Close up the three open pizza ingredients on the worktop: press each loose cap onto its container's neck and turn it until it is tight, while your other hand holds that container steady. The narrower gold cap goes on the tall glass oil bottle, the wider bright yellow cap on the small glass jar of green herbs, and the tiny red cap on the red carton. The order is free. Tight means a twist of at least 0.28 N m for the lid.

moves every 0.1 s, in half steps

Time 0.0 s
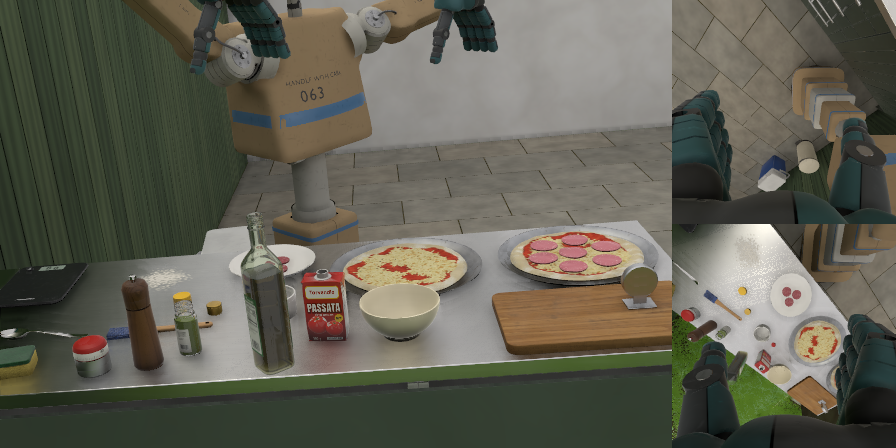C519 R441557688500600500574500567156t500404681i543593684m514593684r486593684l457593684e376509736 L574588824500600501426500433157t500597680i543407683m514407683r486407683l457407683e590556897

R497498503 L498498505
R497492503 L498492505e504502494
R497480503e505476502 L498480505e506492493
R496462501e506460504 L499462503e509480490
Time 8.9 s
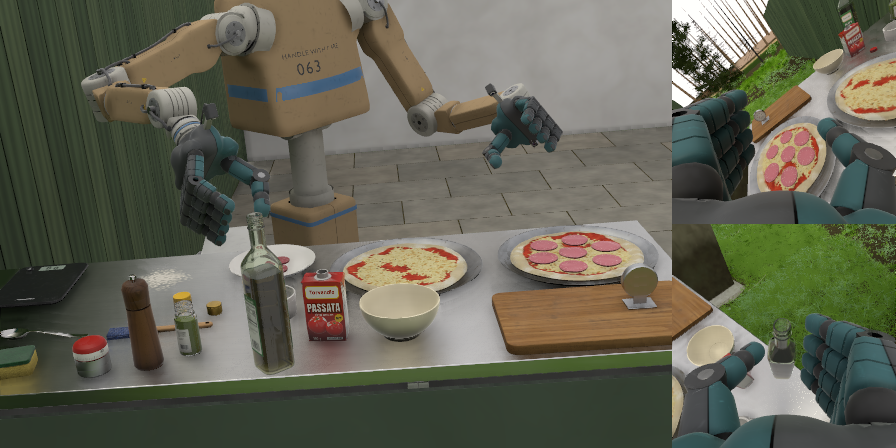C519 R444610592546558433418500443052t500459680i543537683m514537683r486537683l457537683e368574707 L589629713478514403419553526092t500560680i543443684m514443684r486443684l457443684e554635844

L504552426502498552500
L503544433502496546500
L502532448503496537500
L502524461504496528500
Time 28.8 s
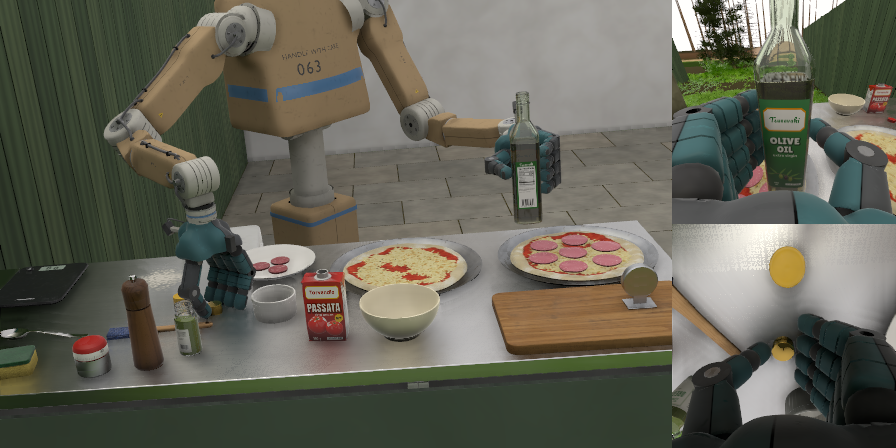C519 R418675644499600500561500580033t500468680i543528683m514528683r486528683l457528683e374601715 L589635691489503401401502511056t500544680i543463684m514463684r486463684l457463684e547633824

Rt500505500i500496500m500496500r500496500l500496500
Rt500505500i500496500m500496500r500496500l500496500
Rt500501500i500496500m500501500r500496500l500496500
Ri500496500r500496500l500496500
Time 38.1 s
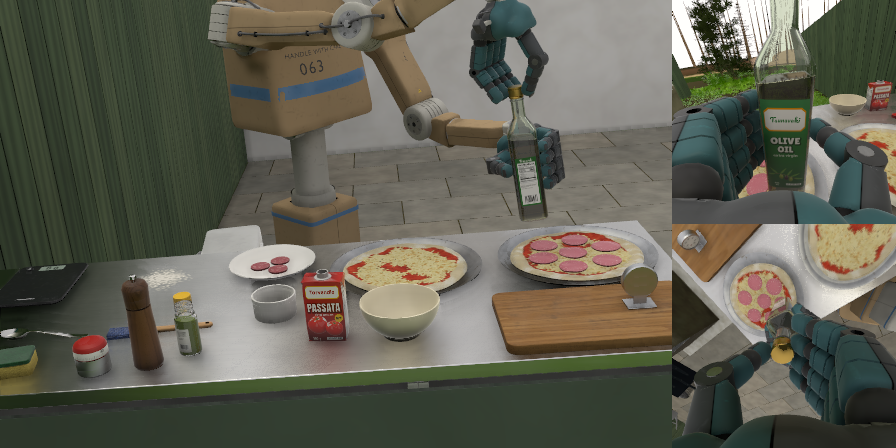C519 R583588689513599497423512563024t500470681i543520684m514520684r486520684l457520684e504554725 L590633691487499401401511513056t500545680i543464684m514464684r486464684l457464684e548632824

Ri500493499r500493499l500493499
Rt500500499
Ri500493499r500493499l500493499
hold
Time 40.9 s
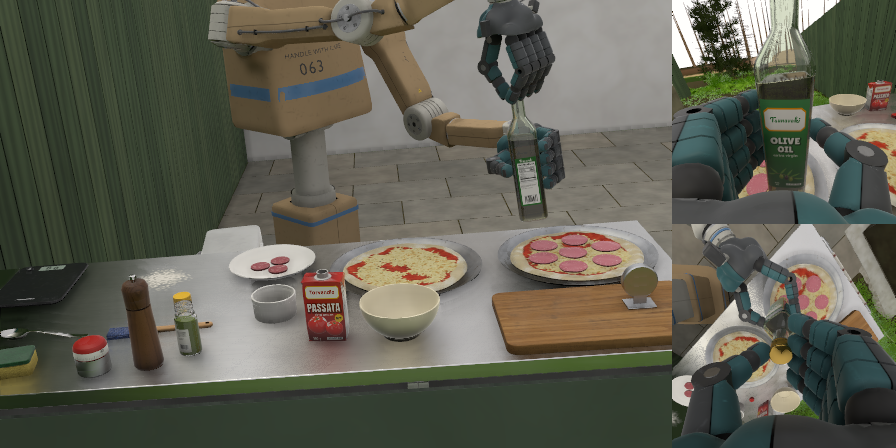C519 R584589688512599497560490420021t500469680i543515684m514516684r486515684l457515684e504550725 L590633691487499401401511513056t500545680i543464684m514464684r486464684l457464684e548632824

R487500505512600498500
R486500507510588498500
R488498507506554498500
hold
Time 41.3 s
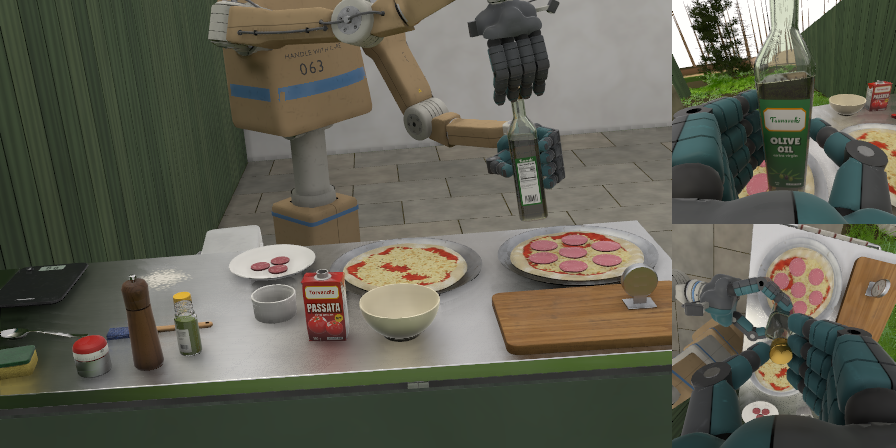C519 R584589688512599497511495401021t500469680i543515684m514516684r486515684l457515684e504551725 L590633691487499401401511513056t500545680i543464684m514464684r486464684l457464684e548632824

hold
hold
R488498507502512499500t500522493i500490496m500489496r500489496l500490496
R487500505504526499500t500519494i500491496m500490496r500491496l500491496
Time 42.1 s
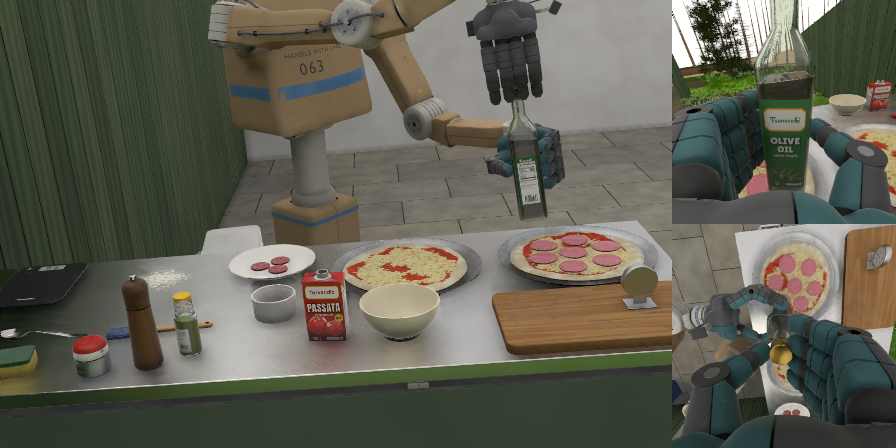C519 R583589688512599497481500402021t500469680i543515684m514516684r486515683l457515683e504552724 L590633691487499401401511513056t500545680i543464684m514464684r486464684l457464684e548632824

R489500506504526499500t500520493i500490496m500490496r500490496l500491496
R489500506504526499500t500523492i500489496m500489496r500489496l500489496
R489500506504526499500t500526491i500488496m500487495r500487495l500488496
R489498506504528499500t500527490i500488495l500488495
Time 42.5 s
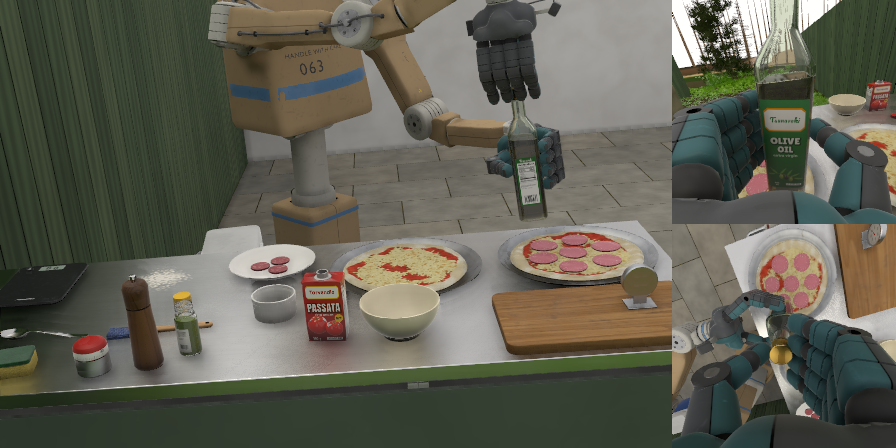C519 R583589688513599497462502408021t500469680i543515684m514515684r486515684l457515683e504553724 L590633691487499401401511513055t500545680i543464684m514464684r486464684l457464684e548632824

R489498506504528499500
R489500506504528499500
R489500504504528499500
R489498504504526499500
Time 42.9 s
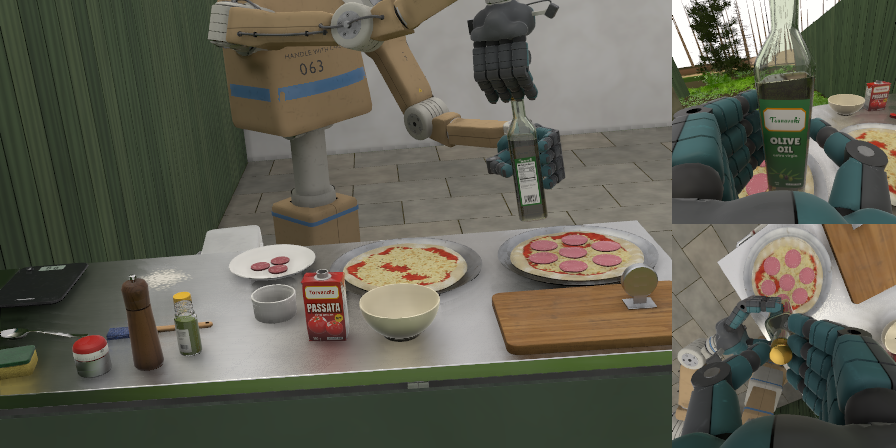C519 R583589688513599497444505417021t500469680i543515683m514515684r486515684l457515683e504554724 L590633691486499401402511514055t500545680i543464684m514464684r486464684l457464684e548632824

R489498506502520499500
R489498506502514499500
R491500505502510499500
R491498503502510499500
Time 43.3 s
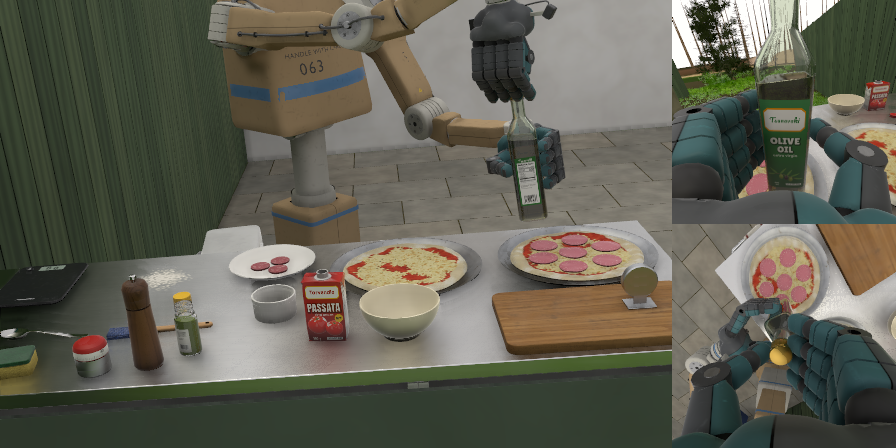C519 R583589688512599497437505423021t500469680i543515683m514515684r486515684l457515683e504554724 L590633691486499401402511514055t500545680i543464684m514464684r486464684l457464684e548632824

R491498503502512499500
R489498504502512499500
R489498506502510499500
R491500505504510499500
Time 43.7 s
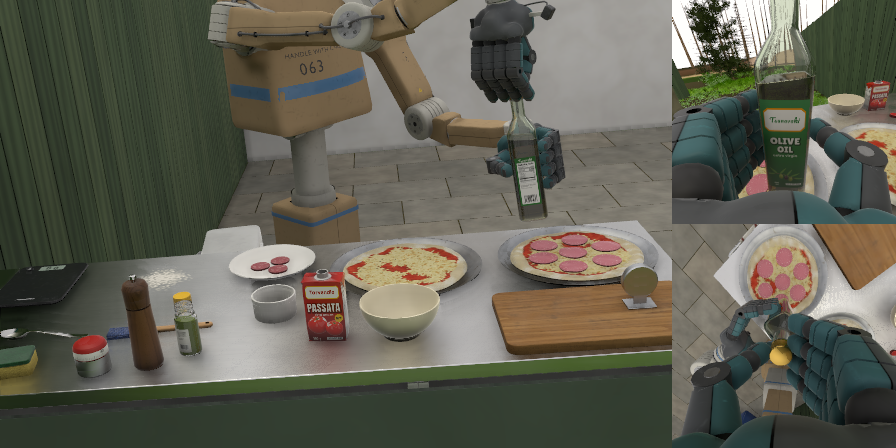C519 R583589688512599497431506428020t500469680i543515683m514515683r486515683l457515683e504554724 L590633691486499401402512514055t500545680i543464684m514464684r486464684l457464684e548632824

R491500505504512499500
R489498504501512497500
R489498506501510497500
R491500505502510499500
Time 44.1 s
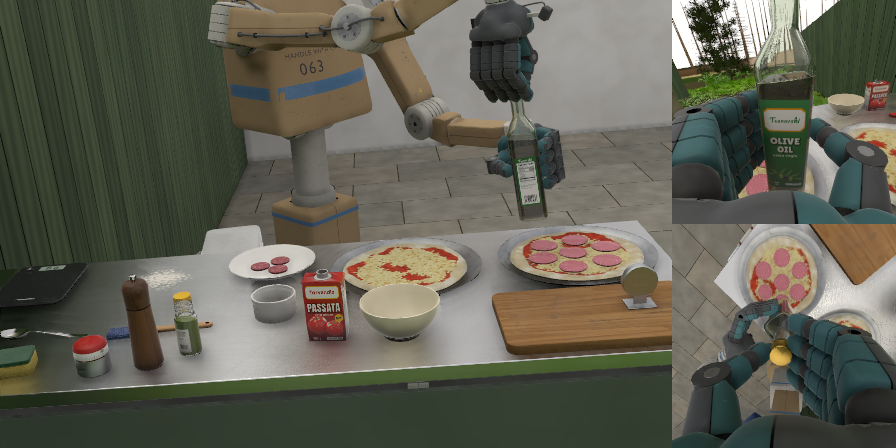C519 R583589688513599497427507432021t500469680i543515683m514515683r486515683l457515683e504555724 L590633691486499401402512514055t500545680i543464684m514464684r486464684l457464684e548632824

R491496503500500500500 L496492501500500500500
hold
hold
hold
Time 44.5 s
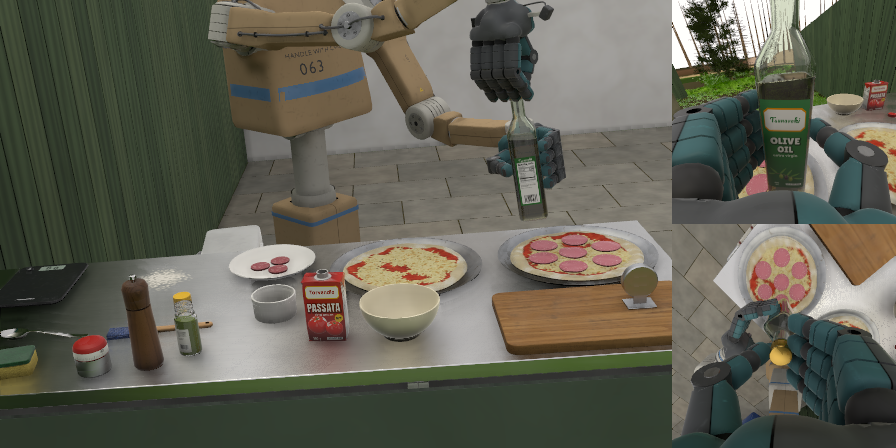C519 R583589688512599496428506431020t500469680i543515683m514515683r486515683l457515683e504554724 L590633691485499401402512515055t500545680i543464684m514464684r486464684l457464684e549632824

R489498504
Rt500521493i500490496m500489496r500489496l500490496 L494494502500496500500
Rt500508498i500496499m500496499r500496499l500496499
R491494505t500499500i500501500m500501500r500501500l500501500
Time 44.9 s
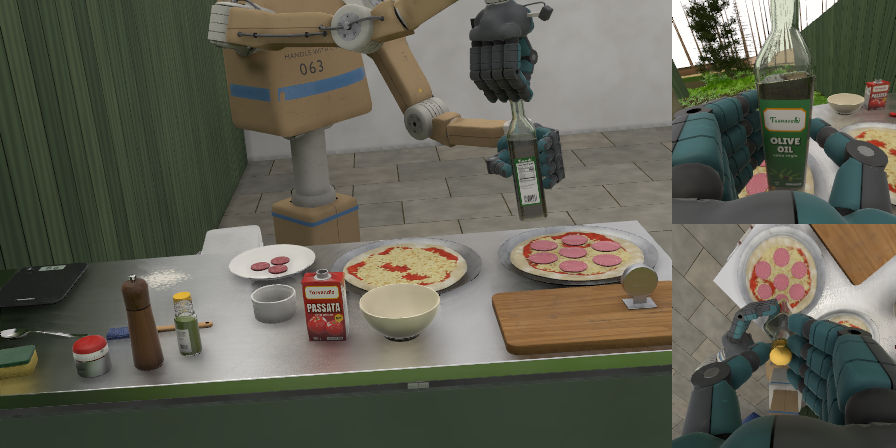C519 R583589688512599496428506431021t500468680i543516684m514516684r486516684l457516684e504555724 L590633691486499401402512514055t500545680i543464684m514464684r486464684l457464684e548632824

R491494503t500499500i500501500m500501500r500501500l500501500 L496492500
Rt500499500i500502500m500502500r500502500l500502500
R489496504499500498500t500498500i500502500m500502500r500502500l500502500
Rt500495500i500506500m500506500r500506500l500506500
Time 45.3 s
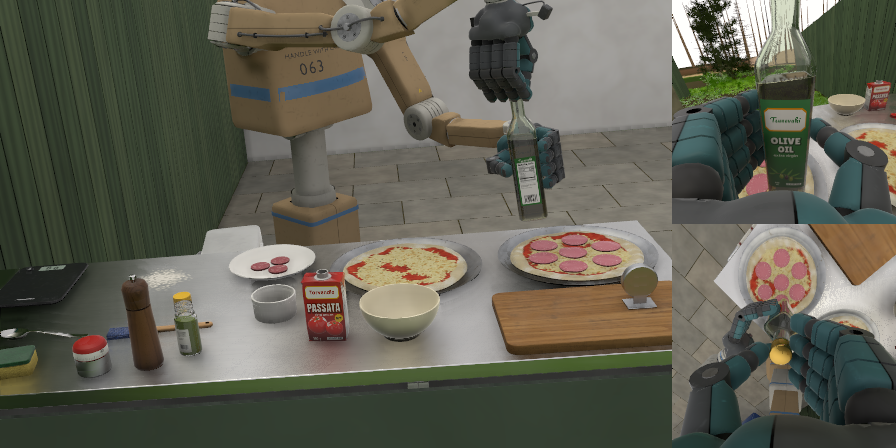C519 R583589688513599496427507431027t500466680i543519684m514519684r486519684l457519684e504555724 L590633691486499401402511513055t500545680i543464683m514464683r486464683l457464683e548632824

R491492505t500488500i500516500m500511499r500511499l500516500
R491484503i500516499m500517499r500517499l500516499
R494478500498498494500t500493500r500512499
R497476497495494487500t500498501m500507500 L496492501500502500500
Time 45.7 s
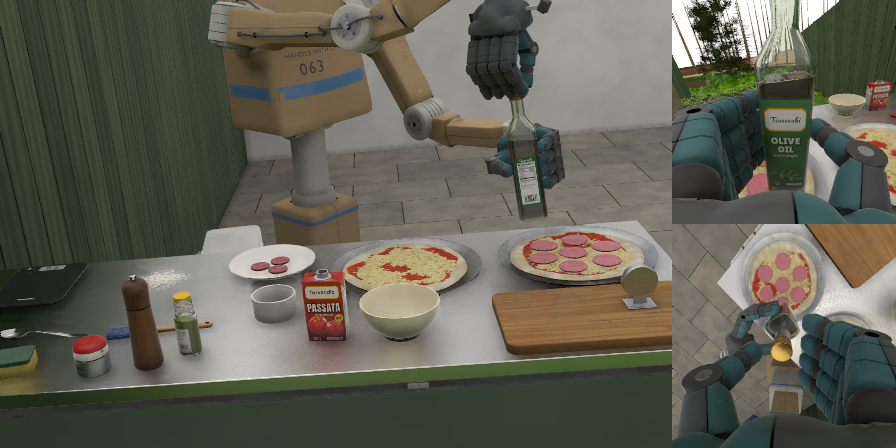C519 R583585688516599495429508431052t500457680i543534683m514534683r486534683l457534683e503555724 L590633691486499401402511513055t500545680i543464683m514464683r486464683l457464683e548632824

R497488497490488480500t500502500i500502500m500502500r500502500l500502500
R496498500485486476500t500504500
R494504502481486473500t500504500
R495504504481486473500
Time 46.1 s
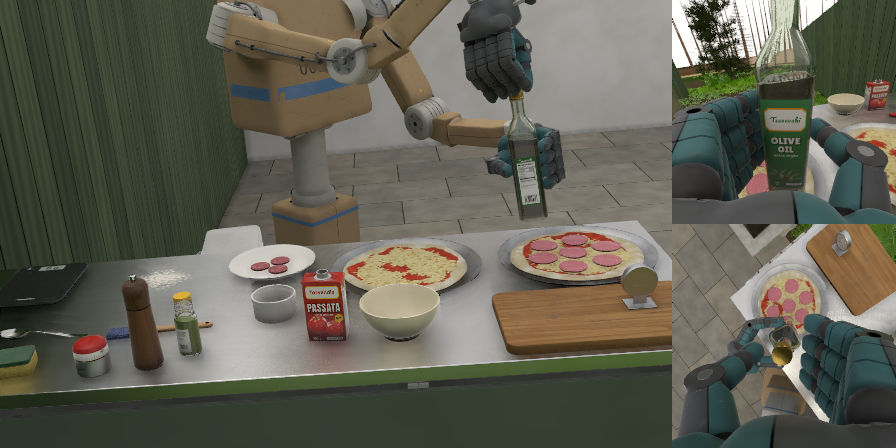C519 R584585687535593486438511422050t500459680i543535683m514535683r486535683l457535683e500572722 L590633691486499401402511514055t500545680i543464683m514464683r486464683l457464683e548632824

R485506510479486474500
R470508517474486471500
R462510523472484470500
R461508521475488477500
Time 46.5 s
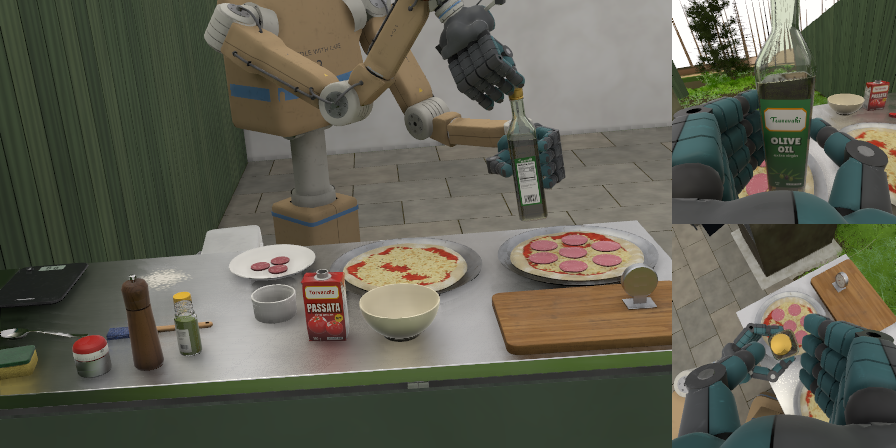C519 R579587690556579474449507414049t500460680i543535683m514535683r486535683l457535683e493595728 L590633691486499401402511514055t500545680i543464683m514464683r486464683l457464683e548632824

R464508518482492485500
R476506511488496492500
R489502504
hold
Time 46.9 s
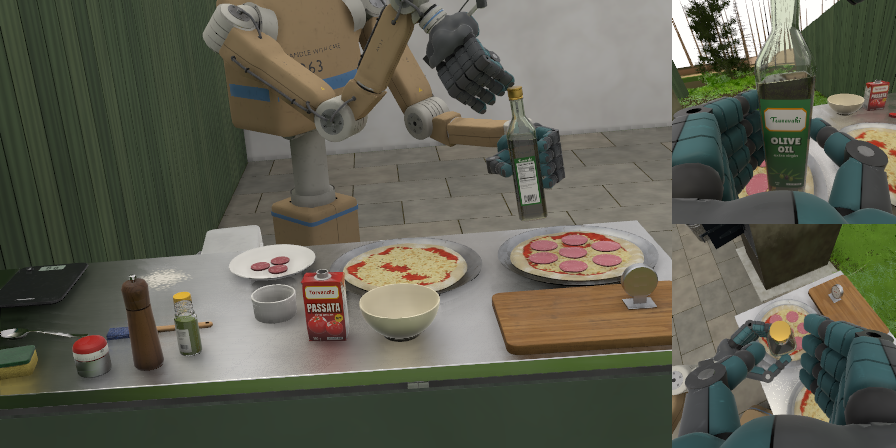C519 R575588692561573470452504412049t500460680i543535683m514535683r486535683l457535683e490606735 L590633691486499401402511514055t500545680i543464683m514464683r486464683l457464683e549632823

hold
hold
hold
hold
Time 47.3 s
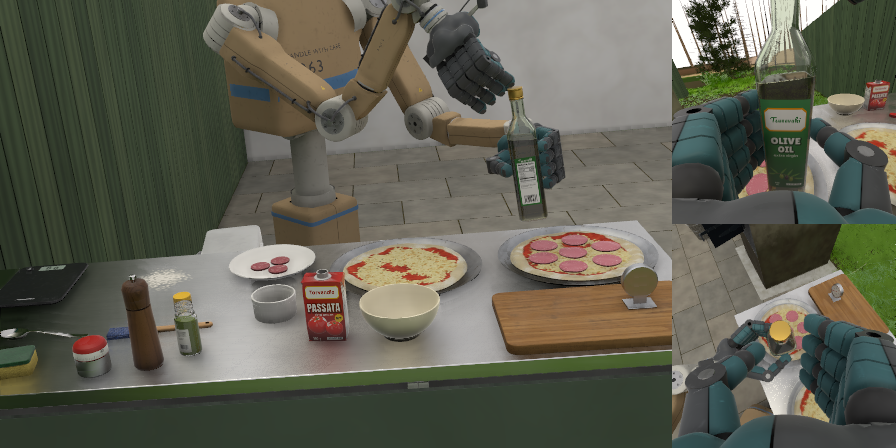C519 R575588692560574470452504412049t500460680i543535683m514535683r486535683l457535683e490605735 L590633691486499401402511514055t500545680i543464683m514464683r486464683l457464683e548632824

R493498503
hold
hold
hold
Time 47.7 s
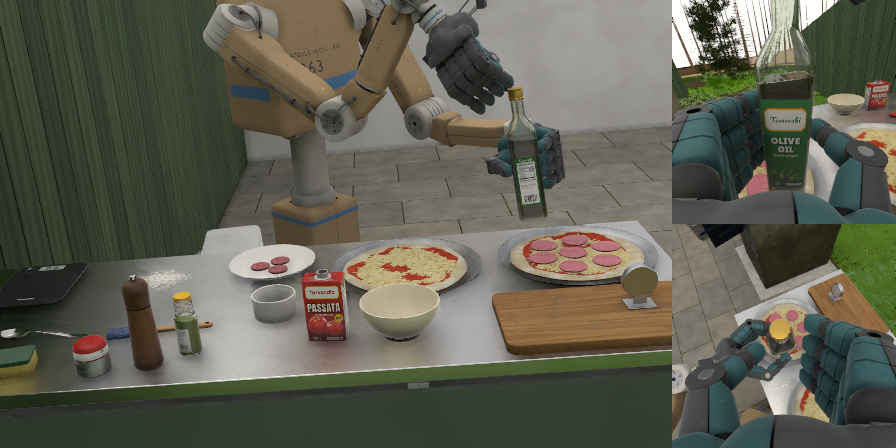C519 R574589692560574470452504412049t500460680i543535683m514535683r486535683l457535683e490606735 L590633691486499401402511514055t500545680i543464683m514464683r486464683l457464683e548632824

R501500497t500505500i500496500m500496500r500496500l500496500
R507506495
R514516493t500505500i500496500m500496500r500496500l500496500
R521524492t500505500i500496500m500496500r500496500l500496500
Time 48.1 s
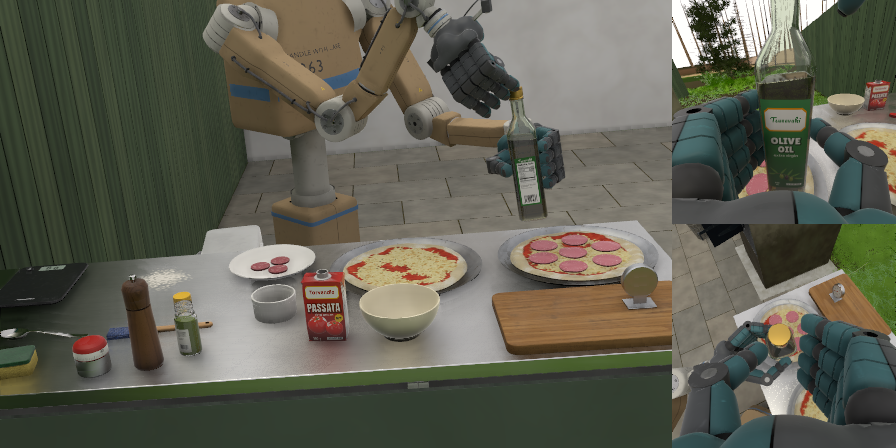C519 R577592691560574470452504412041t500465680i543531683m514531683r486531683l457531683e490606735 L590633691486499401402511514055t500545680i543464683m514464683r486464683l457464683e548632824

R524526491500498500500t500505500i500496500m500496500r500496500l500496500
R522524490t500505500i500496500m500496500r500496500l500496500
R516516492500500500500t500505500i500496500m500496500r500496500l500496500
R509508497t500505500i500496500m500496500r500496500l500496500
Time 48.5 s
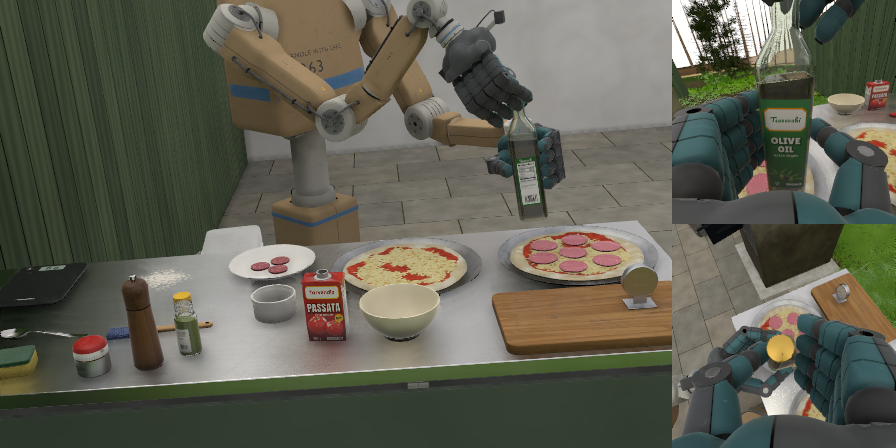C519 R583597688560575471452504412031t500470680i543527683m514527683r486527683l457527683e490606735 L590633691486499401402511514055t500545680i543464683m514464683r486464683l457464683e548632824

R502502499t500499500i500496500m500496500r500496500l500496500
Ri500496500m500496500r500496500l500496500
Rt500498500i500496500m500496500r500496500l500496500
Ri500496500m500496500r500496500l500496500
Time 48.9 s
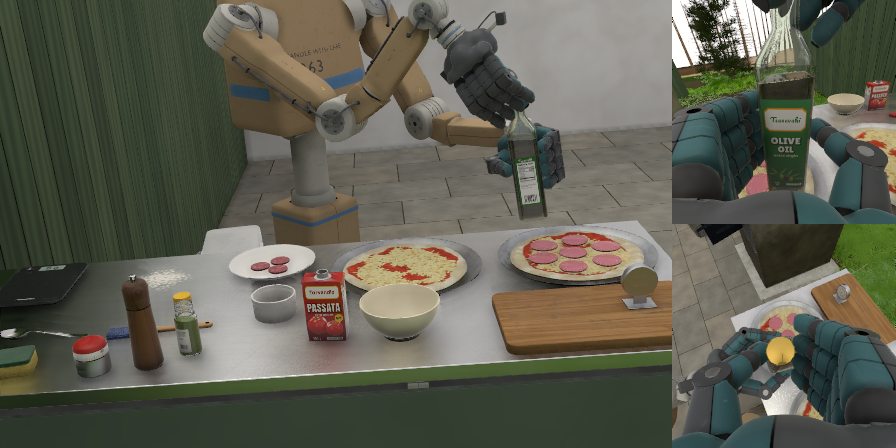C519 R583597688560575471452504412027t500469680i543522683m514522683r486522683l457522683e490606735 L590633691486499401402511514055t500545680i543464683m514464683r486464683l457464683e548632824

Ri500496500m500496500r500496500l500496500
Ri500496500m500496500r500496500l500496500
Ri500496500m500496500r500496500l500496500
Ri500496500m500496500r500496500l500496500
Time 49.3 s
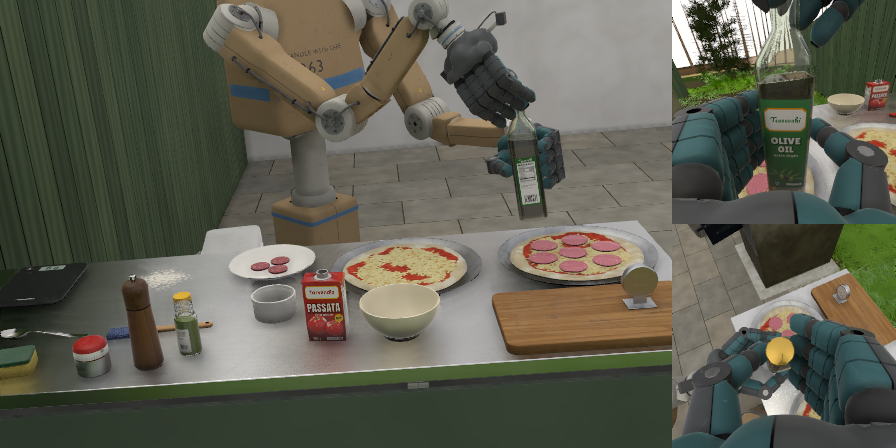C519 R583597688560574471452504412023t500468680i543518683m514518683r486518683l457518683e490606735 L590633691486499401402511514055t500545680i543464683m514464683r486464683l457464683e548632824

Ri500496500m500496500r500496500l500496500
Ri500496500m500496500r500501500l500496500
Ri500496500m500496500l500496500
Ri500495500m500495500l500495500
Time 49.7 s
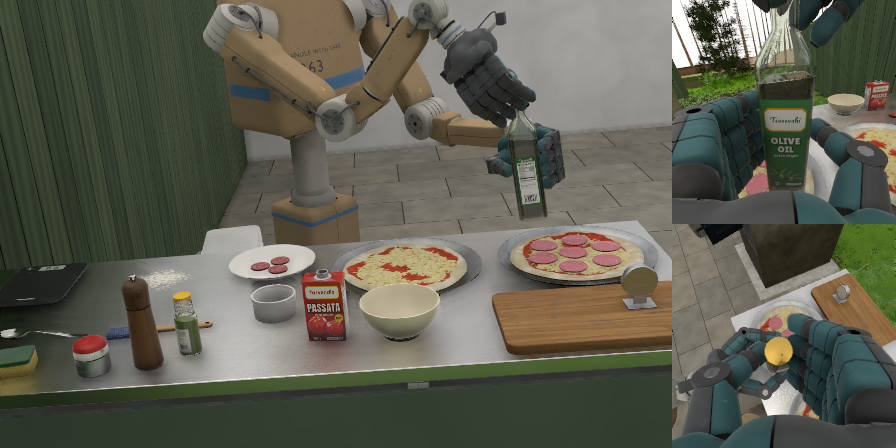C519 R583597688560574471452504412021t500468680i543515683m514515683r486515683l457515683e490606735 L590633691486499401402511514055t500545680i543464683m514464683r486464683l457464683e548632824

hold
Ri500495500m500495500l500495500
Ri500495500m500495500l500495500
Ri500494500m500494500l500494500
Rt500501500 L494492500499500498500
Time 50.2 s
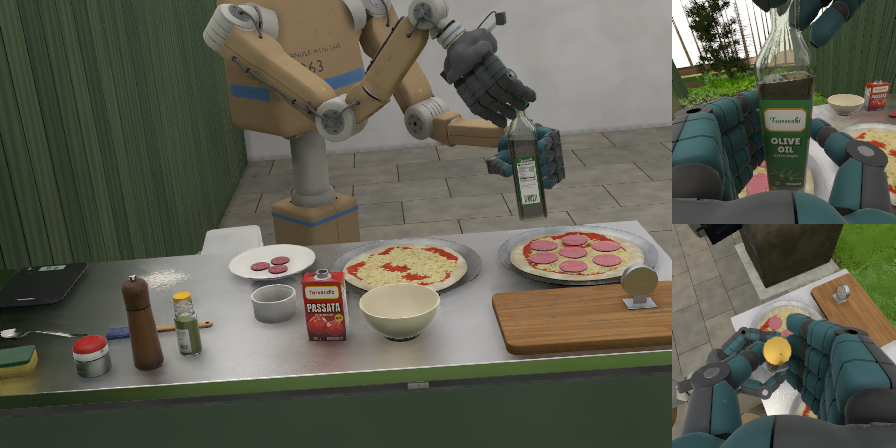C519 R583597688560575471452503412020t500467681i543513684m514513684r486513684l457513684e490606735 L590633691486499401402511514055t500545680i543464683m514464683r486464683l457464683e548632824

Rt500506499i500497499m500497499r500497499l500497499
Rt500517495i500493497m500493497r500493497l500493497
Rt500527490i500489495m500489495r500489495l500489495
Rt500529489i500488495m500488495r500488495l500488495
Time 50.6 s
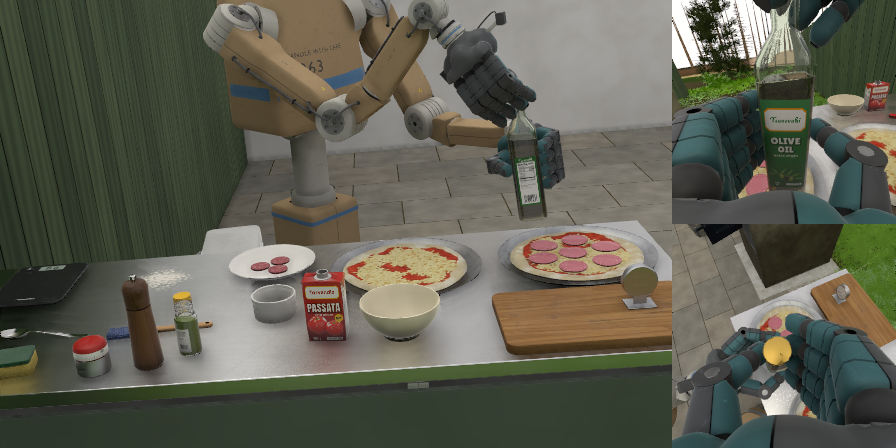C519 R583597688560575470452503412018t500468680i543512684m514512684r486512684l457512684e490606735 L590633691486498401402511514055t500545680i543464683m514464683r486464683l457464683e548632824

Rt500528489i500488495m500488495r500488495l500488495
hold
Lt500473494l500518493
hold
L496496501t500478496i500510498m500510498r500510498l500514496
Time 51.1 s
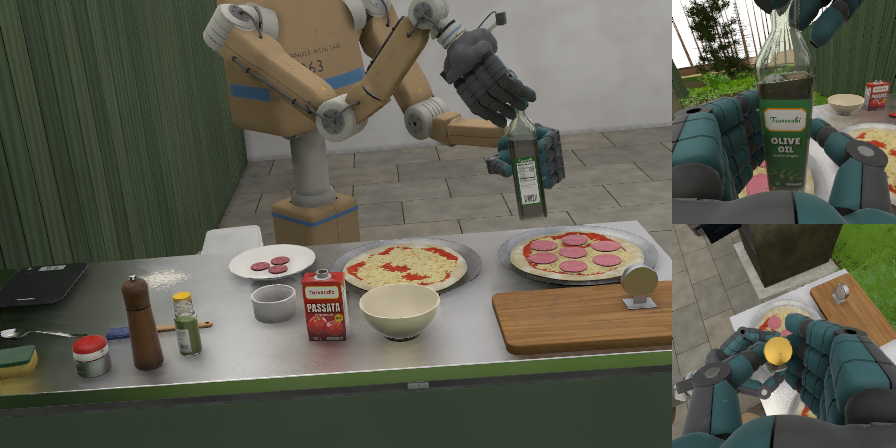C519 R583597688559575470452503412016t500469680i543512684m514512684r486512684l457512684e490606736 L590633691486499401402511514055t500545680i543464683m514464683r486464683l457464683e548632824

Lt500491499i500504499m500504499r500504499l500505498
L495494504t500501500i500499500m500499500r500499500l500499500
Lt500501500i500499500m500499500r500499500l500499500
L494494502t500501500i500498500m500498500r500498500l500498500
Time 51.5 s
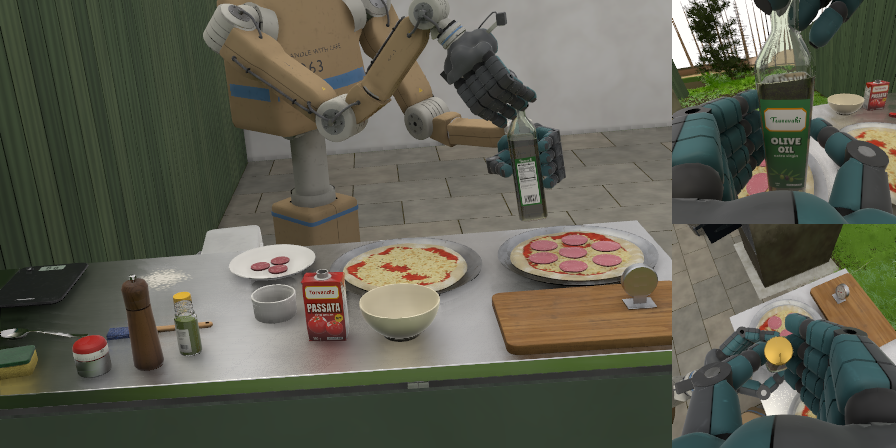C519 R583598688559575470452503412016t500469680i543512684m514512684r486512684l457512684e490606736 L590633691486499401402512514059t500547680i543462683m514462683r486462683l457462683e548632824

Lt500502500i500498500m500498500r500498500l500498500
Lt500505500i500494500m500494500r500494500l500494500
Lt500512500i500485500m500487500r500487500l500487500
Lt500516500i500482500m500483500r500483500l500483500
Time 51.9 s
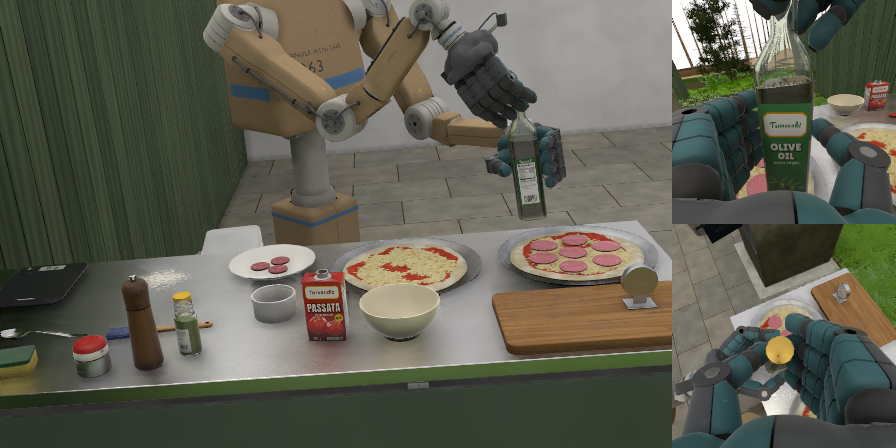C519 R583598688559575471452503412016t500470680i543512684m514512684r486512684l457512684e490606736 L590633691486498401402512514069t500551680i543456684m514456684r486456684l457456684e548632824

L496498506t500511500
L498498511t500505500i500493500
R496490500 L499496522
R495490498 L500496534
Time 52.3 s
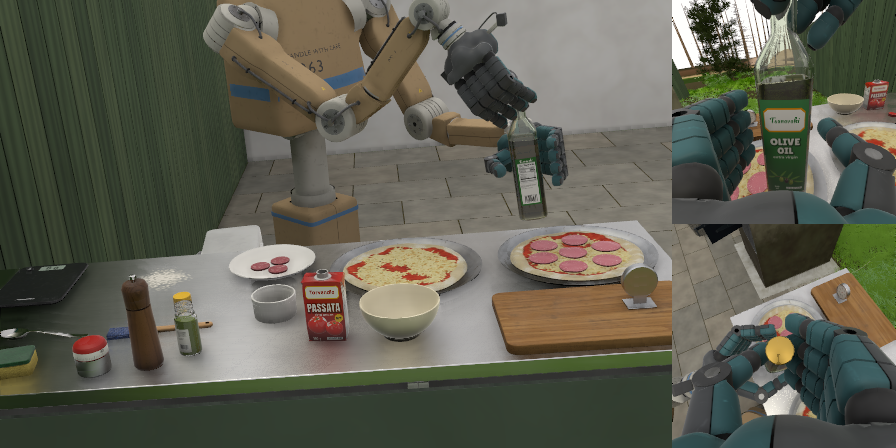C519 R583598688560575471452503412016t500470680i543512684m514512684r486512684l457512684e490606735 L590633693486499401402512514091t500560680i543443683m514443683r486444683l457443683e548633826

R493492492 L499498539
R491492486 L501496538
R485494478499502498500 L500496528
R477494468499504498500 L498496518
